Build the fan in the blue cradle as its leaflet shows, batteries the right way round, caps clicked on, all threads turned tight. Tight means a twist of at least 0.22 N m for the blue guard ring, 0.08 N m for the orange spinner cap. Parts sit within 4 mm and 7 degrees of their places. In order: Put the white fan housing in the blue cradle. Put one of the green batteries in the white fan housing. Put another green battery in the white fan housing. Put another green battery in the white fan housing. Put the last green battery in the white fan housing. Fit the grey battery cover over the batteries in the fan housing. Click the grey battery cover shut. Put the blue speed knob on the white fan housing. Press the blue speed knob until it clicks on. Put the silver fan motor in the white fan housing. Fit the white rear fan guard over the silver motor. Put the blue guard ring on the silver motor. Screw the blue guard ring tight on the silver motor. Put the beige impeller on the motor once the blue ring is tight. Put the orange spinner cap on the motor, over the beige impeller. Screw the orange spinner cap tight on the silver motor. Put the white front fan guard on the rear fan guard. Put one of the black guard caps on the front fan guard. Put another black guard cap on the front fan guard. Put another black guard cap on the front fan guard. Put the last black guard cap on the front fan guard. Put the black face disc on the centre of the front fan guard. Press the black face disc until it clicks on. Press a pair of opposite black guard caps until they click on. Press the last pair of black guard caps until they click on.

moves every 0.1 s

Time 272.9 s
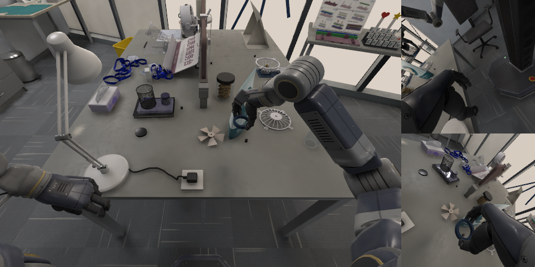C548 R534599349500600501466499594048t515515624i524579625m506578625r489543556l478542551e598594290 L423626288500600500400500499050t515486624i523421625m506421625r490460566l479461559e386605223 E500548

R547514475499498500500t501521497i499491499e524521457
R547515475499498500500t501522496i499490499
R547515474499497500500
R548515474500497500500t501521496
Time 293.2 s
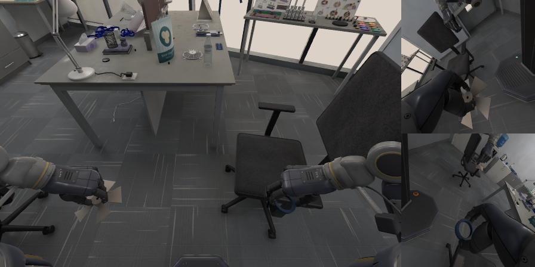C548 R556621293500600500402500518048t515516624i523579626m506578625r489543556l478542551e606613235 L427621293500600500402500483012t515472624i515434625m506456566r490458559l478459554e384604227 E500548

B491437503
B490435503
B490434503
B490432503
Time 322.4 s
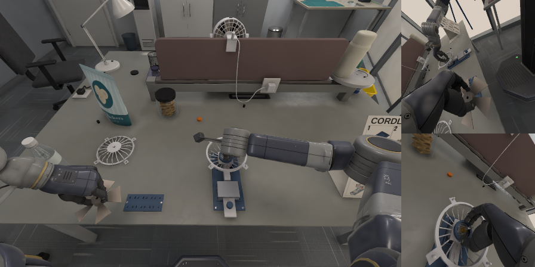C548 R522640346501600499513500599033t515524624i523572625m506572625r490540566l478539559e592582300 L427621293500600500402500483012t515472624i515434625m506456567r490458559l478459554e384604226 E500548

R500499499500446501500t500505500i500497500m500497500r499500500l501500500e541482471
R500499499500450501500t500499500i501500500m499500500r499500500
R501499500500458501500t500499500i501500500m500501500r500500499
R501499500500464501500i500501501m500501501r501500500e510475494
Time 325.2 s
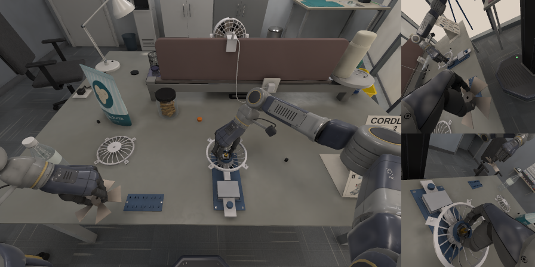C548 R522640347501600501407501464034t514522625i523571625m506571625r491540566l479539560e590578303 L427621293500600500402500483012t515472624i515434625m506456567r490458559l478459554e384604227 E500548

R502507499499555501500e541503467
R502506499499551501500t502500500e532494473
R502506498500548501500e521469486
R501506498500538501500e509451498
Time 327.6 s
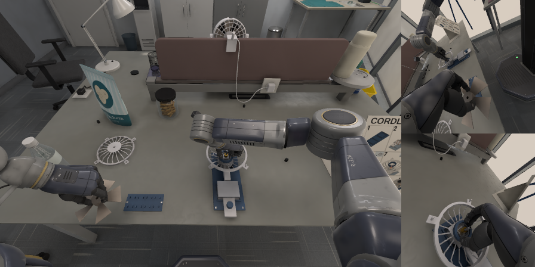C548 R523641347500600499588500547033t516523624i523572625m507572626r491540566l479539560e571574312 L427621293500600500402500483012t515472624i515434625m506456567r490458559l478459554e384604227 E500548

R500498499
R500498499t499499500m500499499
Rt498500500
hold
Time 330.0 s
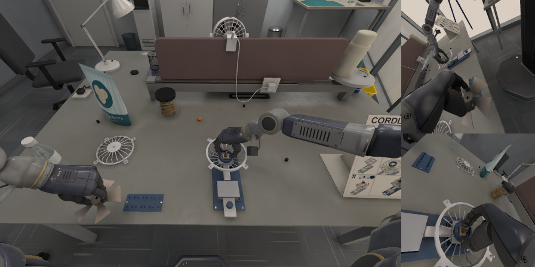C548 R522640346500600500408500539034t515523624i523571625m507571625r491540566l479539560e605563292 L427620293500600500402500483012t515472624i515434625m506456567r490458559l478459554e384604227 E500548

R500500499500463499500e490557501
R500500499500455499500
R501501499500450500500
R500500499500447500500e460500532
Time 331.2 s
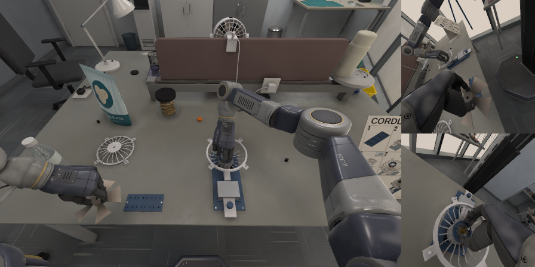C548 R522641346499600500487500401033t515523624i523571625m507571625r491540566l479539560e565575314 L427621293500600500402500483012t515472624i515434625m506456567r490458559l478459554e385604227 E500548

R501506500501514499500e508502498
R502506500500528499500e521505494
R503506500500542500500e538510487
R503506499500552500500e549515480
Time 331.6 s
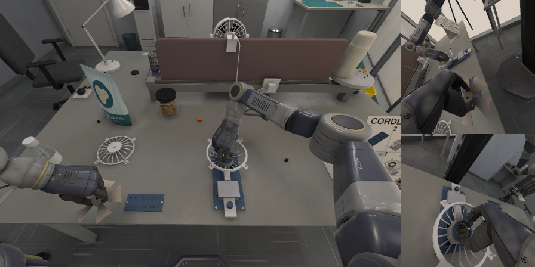C548 R522641347500600501443501418034t514523624i523572625m507571625r491540566l479539560e575576311 L427621293500600500402500483012t515472624i515434625m506456567r490458559l478459554e385604227 E500548

R503506499499555500500
R503506499499556500500t502499501
R502506499499556500500m500500501e546511465
R502506498500554501500t503498501e540501468
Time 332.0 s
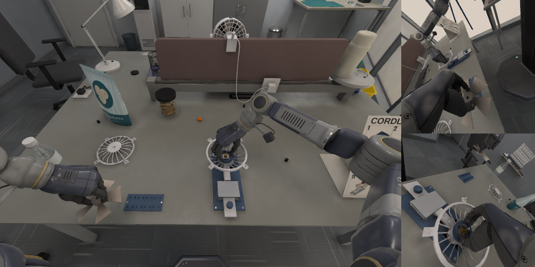C548 R522641347501600501401501485033t513523624i523572625m506571625r491540566l479539560e595581299 L427621293500600500402500483012t515472624i515434625m506456567r490458559l478459554e384604227 E500548

R502506498500550501500t504498501e532494473
R502506498499546501500e523471485
R502506498499538501500m500501501e511454498
R502506497499529501500t504498500e502459503
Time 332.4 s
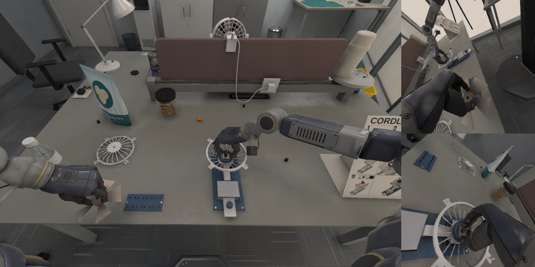C548 R522641348501600500411501545033t515523624i523572625m506571625r491540566l479539560e605569293 L427621293500600500402500483012t515472624i515434625m506456567r490458559l478459554e384604227 E500548

R501506496500524501500e496467505
R501506496500523501500e490467508
R501506495499522501500t503498501e489471508
R501506495499523501500m500502501e492490506
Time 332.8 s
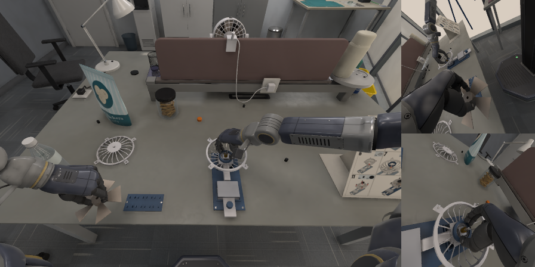C548 R523641347501600501431500572033t515523624i523572625m506571625r491540566l479539560e602554295 L427621293500600500402500483012t515472624i515434625m506456567r490458559l478459554e384604227 E500548

R500506495499526501500e500513502
R500507495499527501500t503497501m500502501e502529501
R500507496500528501500e500532503
R499507496500536501500t504496501e491531509
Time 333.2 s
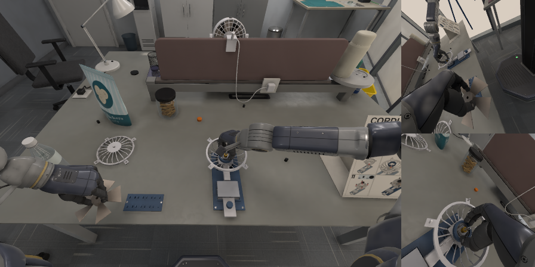C548 R523641347501600500466500594033t515524624i523572626m506571625r491540566l479539560e601560296 L426621293500600500402500483012t515472624i515434625m506456567r490458559l478459554e384604227 E500548

R499507497500547501500e477534518
R499506497500553501500i501498500e465532524
R498506497500555501500t504495501e456528526
R498506497500555500500i500499500m501503501e454527523
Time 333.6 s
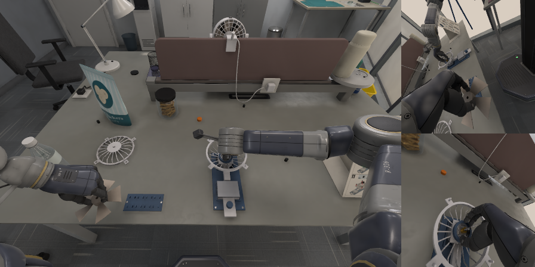C548 R523641347500600499543501591033t515523624i524571626m506571625r491540566l479539560e589572305 L427620293500600500402500483012t515472624i515434625m506456567r490458559l478459554e384604227 E500548

R498506497501555500500e453525519
R498506497501547500500e460520513
R498506497500535500500e469511509
R498503498500521500500e481501506
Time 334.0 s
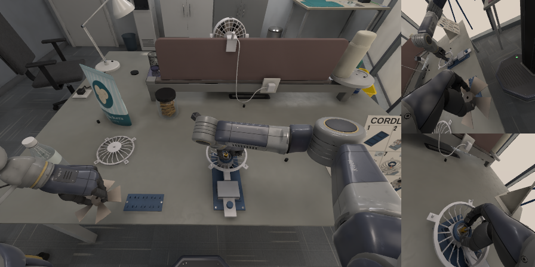C548 R523641347500600499587500549033t516524624i524572626m507572625r491540566l479539560e574579311 L427620293500600500402500483012t515472624i515434625m506456567r490458559l478459554e384604227 E500548

R498499499t503494501e492493504
R499498499e496491503
Rt498501500e499496501
Rt497503499m500499500
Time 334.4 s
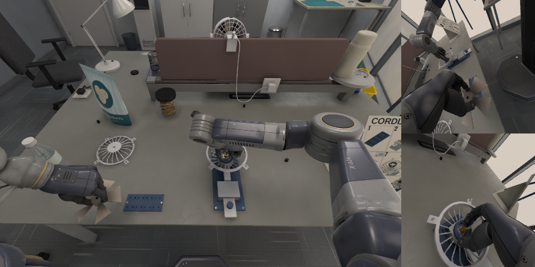C548 R522641346500600500589500546038t517519625i524571626m507574626r491540566l479539560e571577312 L427621293500600500402500483012t515472624i515434625m506456567r490458559l478459554e384604227 E500548

R501499499t497504499m499498499
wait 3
R501499500
hold
hold
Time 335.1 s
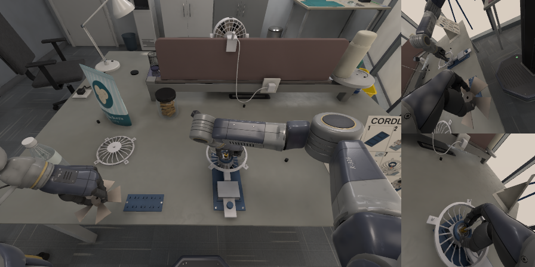C548 R523640346500600500589500546034t515522624i524571626m506572625r491540566l479539560e572577312 L427621293500600500402500483012t515472624i515434625m506456567r490458559l478459554e385604227 E500548

R501499499500488500500
R501499499500474500500
R501499499500461500500e529483492
R501500499500451500500
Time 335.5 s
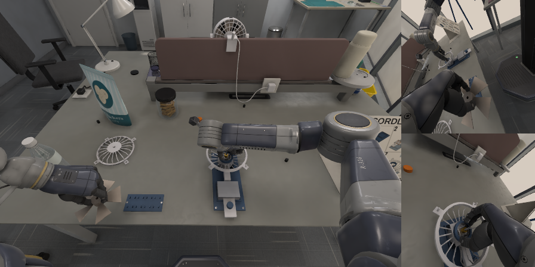C548 R522640346500600500573500568034t515522624i524571626m506572625r491540566l479539560e579573310 L427621293500600500402500483012t515472624i515434625m506456567r490458559l478459554e385604226 E500548

R501500499500447500500e544481480
R501500499500446501500e545478475
R501500499500445501500
R501500498500447501500e531477475
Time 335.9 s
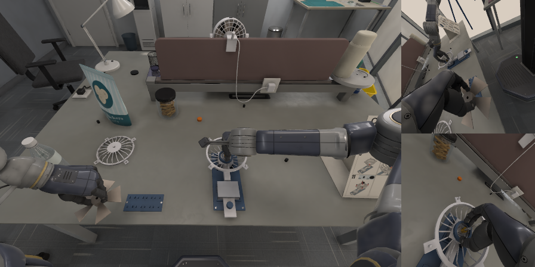C548 R522641346501600499492501600034t515522624i524571626m506572625r491540566l479539560e597564300 L427621293500600500402500483012t515472624i515434625m506456567r490458559l478459554e384604227 E500548

R501499499500458501500
R501498500500470501500e507475492
R500499499500475501500e496469499
R501500500500476501500
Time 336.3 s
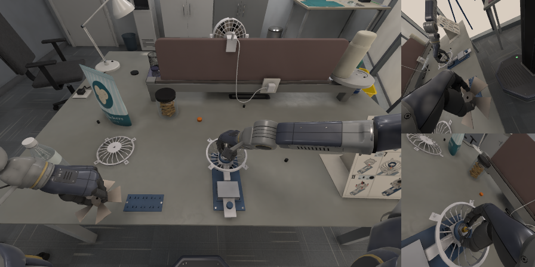C548 R522641346501600499447501585034t515522624i524571626m506572625r491540566l479539560e600552296 L427621293500600500402500483012t515472624i515434625m506456567r490458559l478459554e384605227 E500548

R501499501500477501500
R501498501501480500500e505506497
R500499500501481500500
R501500498500481501500e518544490
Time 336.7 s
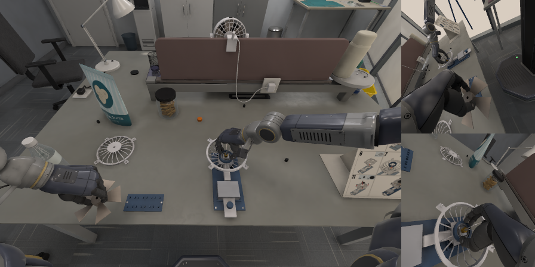C548 R523640347501600500420501560034t515522624i524571626m506572625r491540566l479539560e602552295 L427621293500600500402500483012t515472624i515434625m506456567r490458559l478459554e384604227 E500548

R501500499500480501500e513547491
R500500499500479500500e506544494
R499500499500471499500e497553497
R500500499500461499500
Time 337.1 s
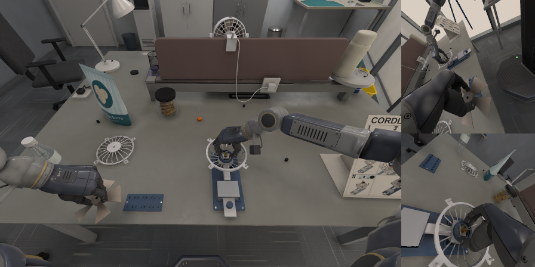C548 R522640347500600500404500529034t515522624i524571626m506572625r491540566l479539560e605573292 L427620293500600500402500483012t515472624i515434625m506456567r490458559l478459554e384604227 E500548

R501501499500454500500
R501500499500449500500
R500500499500446500500e457500533
R500499499500445500500
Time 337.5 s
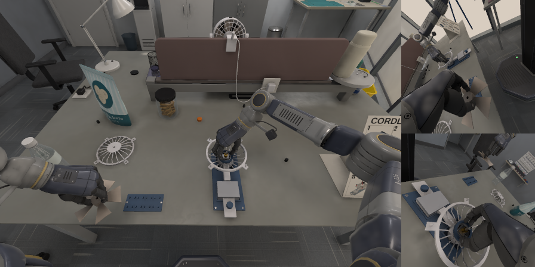C548 R522641346500600500410500457034t515522624i524571626m506572625r491540566l479539560e591580301 L427620293500600500402500483012t515472624i515434625m506456567r490458559l478459554e384604227 E500548

R500499499500445499500e446485532
R500499499500445499500
R501499500501452499500e451488519
R501499500501463499500
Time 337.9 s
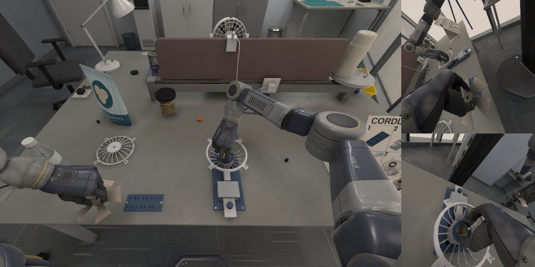C548 R522641346499600499460499408034t515522624i524571626m506572625r491540566l479539560e570575312 L427621293500600500402500483012t515472624i515434625m506456567r490458559l478459554e385604226 E500548

R501501500501476499500
R501505499500489499500
R502505499500504499500
R502505500501519499500i500501500e514503497
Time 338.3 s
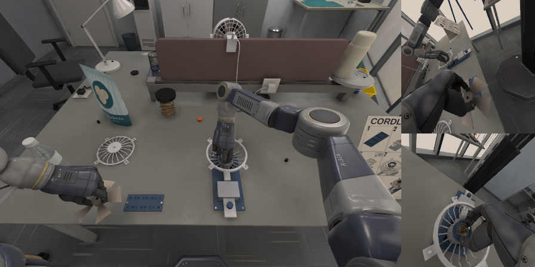C548 R522641346500600500485500401034t515522624i524570625m506572625r491540566l479539560e565575314 L427621293500600500402500483012t515472624i515434625m506456567r490458559l478459554e385605227 E500548

R502506500501533500500e528507493
R502506500500545500500
R502506499500553500500m501499500
R502506499500556500500
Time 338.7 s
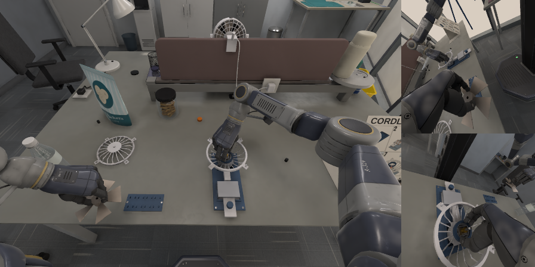C548 R522641347500600500439500421034t514522624i523570625m506572625r491540566l479539560e581578308 L427621293500600500402500483012t515472624i515434625m506456567r490458559l478459554e385604227 E500548

R502506499500556500500e551510467
R502506499500556500500i501502501m500500501e546504466
R502506499500553500500t502501501e538499469
R501505499500549500500t503501501i501503501e529487477
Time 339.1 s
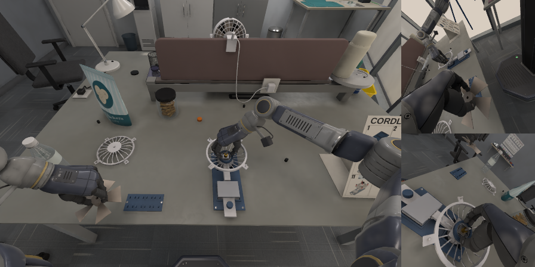C548 R522641347500600500400500491034t514522624i524570625m507571625r491540566l479539560e600580295 L427621293500600500402500483012t515472624i515434625m506456567r490458559l478459554e384604227 E500548

R501506499500544500500e519462490
R501506498500534500500t503501500e508451500
R501506497500525500500e498459505
R501506497500522500500e495468505
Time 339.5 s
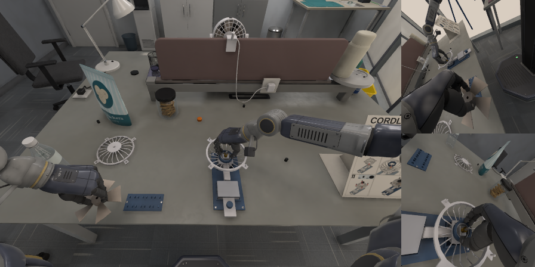C548 R522641348501600501413500550033t515522625i524570625m507571625r491540566l479539560e604562294 L427621293500600500402500483012t515472624i515434625m506456567r490458559l478459554e384604227 E500548

R501506497500521501500i500504501e487465509
R501506497499520501500e484466510
R500506497499521500500m500501500
R500506496499524500500
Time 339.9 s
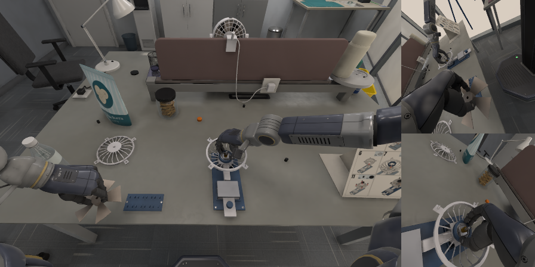C548 R523641347501600500433500574033t515522625i524570625m506571625r491540566l479539560e599549297 L427620293500600500402500483012t515472624i515434625m506456567r490458559l478459554e384604227 E500548

R500506497499526501500t502501499
R500506498499527501500m500501500e503529502
R500506498500531500500i500504500e494528508
R500506498500542499500e484531515
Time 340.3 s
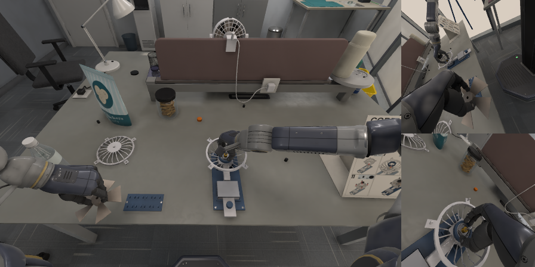C548 R522641347500600500462500592033t516523624i524570625m506571625r491540566l479539560e600560298 L426620293500600500402500483012t515472624i515434625m506456567r490458559l478459554e384604227 E500548

R500506498499551500500e469530523
R500505498499555500500t500499501e460528526
R500505499500555500500t500504500i500499500m500498500l500500499e454525525
R500505498500555500500t500510499i500496500m500495499r500500497l500500497e453524521
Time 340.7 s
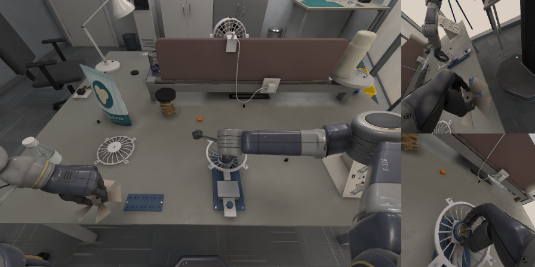C548 R523642347500600500544500590034t515523624i523572625m506571625r491540566l479539560e586571307 L427621293500600500402500483012t515472624i515434625m506456567r490458559l478459554e384604227 E500548

R500505498500551500500t501515497i500492499m500493498l501500497e458523515
R500505498500541500500t501510498i500494499m500496499e467519509
R500503497500527500500t500493501i500501500m500504501r499500502l500500502e479510505
R500498496500513500500t500488503m500506502l500500502
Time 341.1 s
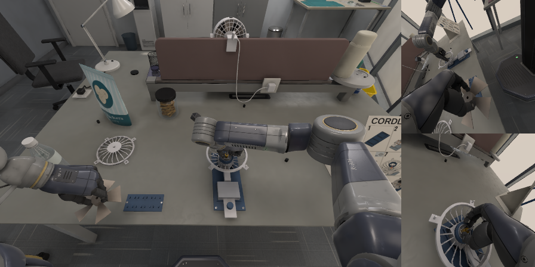C548 R523642347500600500587500549022t515531623i524570625m506566624r490540563l479539557e572578311 L427621293500600500402500483012t515472624i515434625m506456567r490458559l478459554e385604227 E500548

R500495497t500489502r500500502e495492503
Rr500500501l500500501e498492502
Rt500498500
Rt500501500
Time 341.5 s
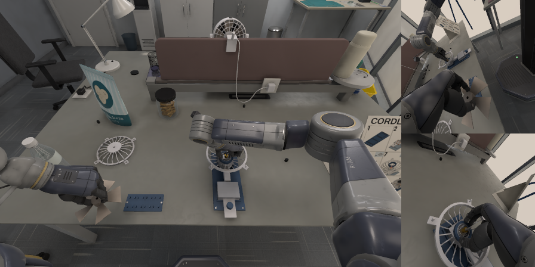C548 R522641346500600500589500546036t515521625i524572625m506571625r490540566l479539560e571576312 L427621293500600500402500483012t515472624i515434625m506456567r490458559l478459554e385605227 E500548

hold
R501499499500496500500
R501499499500484500500
R501499499500470500500
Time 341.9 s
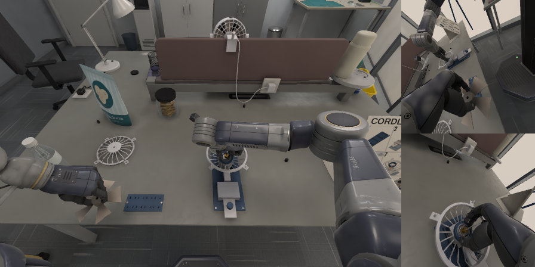C548 R522641346500600500580500560034t515522625i524572625m506571625r490540566l479539560e573575311 L427621293500600500402500483012t515472624i515434625m506456567r490458559l478459554e385605226 E500548

R501499499500458501500e532483490
R501500500500450501500
R501500499500446500500e543480479
R501499499500445500500e542478475
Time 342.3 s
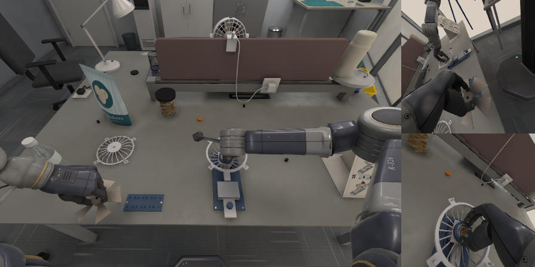C548 R522641347501600500527500596034t515522625i524572625m506571625r490540566l479539560e589567305 L427620293500600500402500483012t515472624i515434625m506456567r490458559l478459554e384604227 E500548

R501499499500446501500
R501500498500451501500e529475477
R501500499500461501500
R501499500500471501500
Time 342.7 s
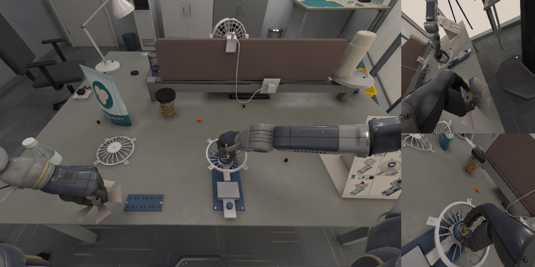C548 R522641346501600500456501590034t515522625i524572625m506571625r490540566l479539560e601557296 L427621293500600500402500483012t515472624i515434625m506456567r490458559l478459554e384605227 E500548

R500499500500475501500
R501499500500475501500
R501499501500477501500
R501499501501480500500e507513496
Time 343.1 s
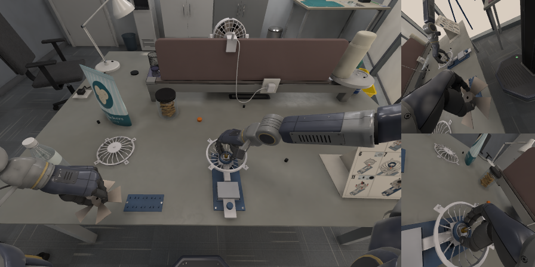C548 R523641347501600500425500566034t515522625i524572625m506571625r490540566l479539560e599548296 L427621293500600500402500483012t515472624i515434625m506456567r490458559l478459554e385605227 E500548

R500500499501481500500
R500500498500480500500e517547490
R500499499500480500500e510548492
R501500499500475500500
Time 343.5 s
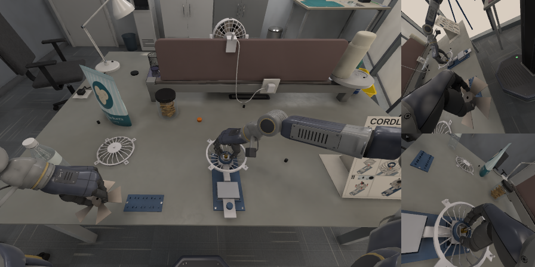C548 R522642347500600500409500540034t515522625i524572625m506571625r490540566l479539560e605565292 L427621293500600500402500483012t515472624i515434625m506456567r490458559l478459554e385605226 E500548

R501500499500466500500
R499500499500459500500
R500500499500453500500e472516523
R500500499500448500500
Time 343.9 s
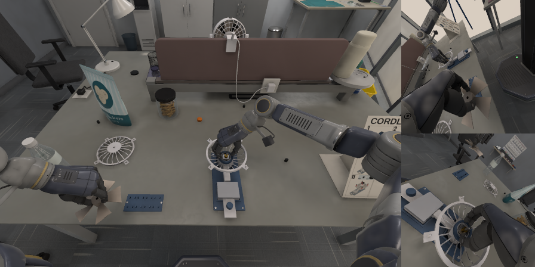C548 R522641346500600500401500487034t515522625i524572625m506571625r490540566l479539560e598577297 L426621293500600500402500483012t515472624i515434625m506456567r490458559l478459554e384605227 E500548

R500499499500446500500e454500533
R500500499500446499500
R501499500501446499500e445492529
R500499499500446499500
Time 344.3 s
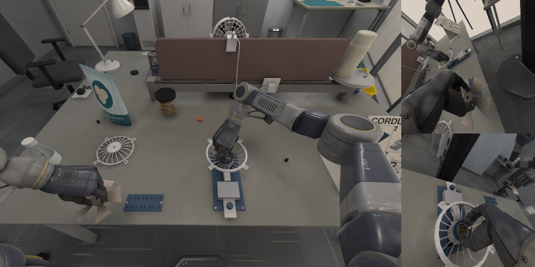C548 R522641346499600500450499414034t515522625i524572625m506571625r490540566l479539560e578576309 L427621293500600500402500483012t515472624i515434625m506456567r490458559l478459554e384604226 E500548

R501499499500455499500
R501500500500468499500e468493508
R502502500501482499500
R501505499501495499500
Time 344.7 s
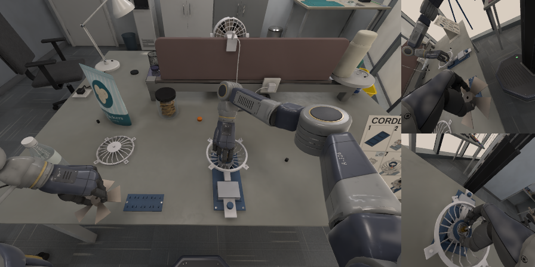C548 R522641346499600500488499401034t515522625i524572625m506571625r490540566l479539560e565573314 L427620293500600500402500483012t515472624i515434625m506456567r490458559l478459554e385604227 E500548

R501505499501510499500
R502505500501524499500
R502506500501539500500i500500501e535509489
R502506500501549500500e547508483
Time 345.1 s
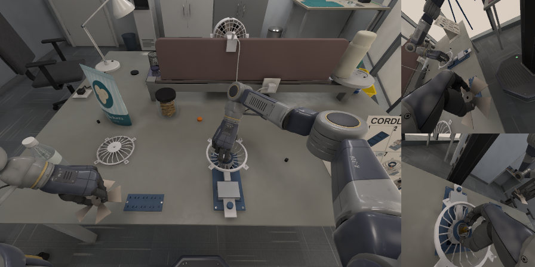C548 R522642346500600500448500414034t515522625i524570625m506571625r490540566l479539560e573576312 L427621293500600500402500483012t515472624i515434625m506456567r490458559l478459554e385605227 E500548

R502506500501554500500e553509476
R501506500501556499500i499501501m500501501e553510470
R501506500501556499500m500502501e549505468
R501506500501555500500t500502500i499502501e543500468
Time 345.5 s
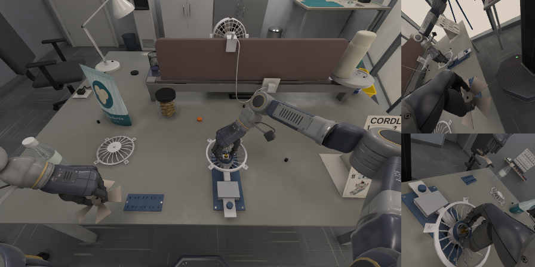C548 R522642347500600499402500479034t515521625i524570625m506570625r490540566l479539560e594577301 L427621293500600500402500483012t515472624i515434625m506456567r490458559l478459554e384605227 E500548

R502507500501550500500t500502499e534492473
R501509500501543500500i500503501e523483482
R501511500501540499500t500503499m500503501e512471493
R502511499500533499500i500504500e503465501
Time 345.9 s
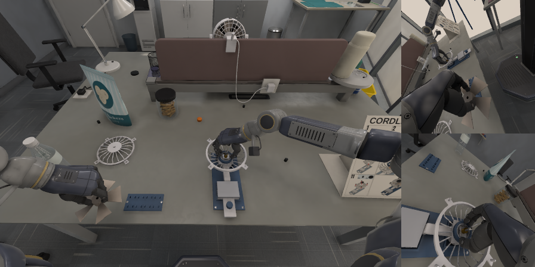C548 R522642348499600501409499541035t515520624i524569625m506570625r490540566l479539560e604569294 L427621293500600500402500483012t515472624i515434625m506456567r490458559l478459554e384605228 E500548

R502511499500525499500t500505499i500505501e497467505
R502511499499521498500i500506501e489469510
R502510499499520498500t500506499e483465513
R502511498499520498500i500507502m501504502e483473512
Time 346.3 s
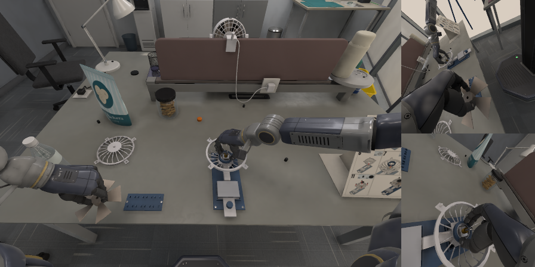C548 R522642348499600501426499567035t515520624i523569625m506570625r490540566l479539560e602554296 L427620293500600500402500483012t515472624i515434625m506456567r490458559l478459554e384605228 E500548

R501511498498520499500t501507500e490494508
R501511498498520499500i500508502m501504502e500516503
R501511498498521499500t502508500e504527501
R501511498498527499500t502508499i500509502m501504502e500535503
